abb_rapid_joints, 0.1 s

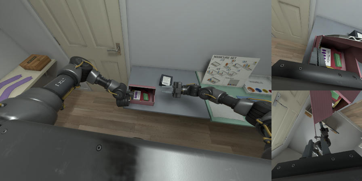R joints 56 45 -90 82 -10 46 2, 530 -138 248, 3 99 -16, -69 -10 -72, 26. L joints 73 16 -124 105 -44 -77 -11, 540 129 151, 79 1 -61, 3 -100 3, 2. Torso joints 917. Base. Head 8 56. Camera 120 9 801, 55 8 -83, 14 -99 0
T_ROB_R: MoveAbsJ [56.0,44.6,-89.8,81.5,-10.1,46.3,1.9], vmax, fine, tool0;
T_ROB_R: g_MoveTo 25.7;
T_ROB_L: MoveAbsJ [73.4,15.8,-124.3,104.8,-44.0,-77.0,-11.1], vmax, fine, tool0;
T_ROB_L: g_MoveTo 1.7;
Set_torso [917.3];
Set_base [0.0,0.0,0.0];
Set_head [8.1,56.1];

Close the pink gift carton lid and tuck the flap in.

T_ROB_R: MoveAbsJ [50.6,39.7,-84.9,76.4,-7.4,52.3,7.7], vmax, fine, tool0;
T_ROB_L: MoveAbsJ [73.9,15.6,-125.3,104.9,-43.0,-76.6,-10.8], vmax, fine, tool0;
T_ROB_L: g_MoveTo 0.5;
Set_head [8.0,56.1];
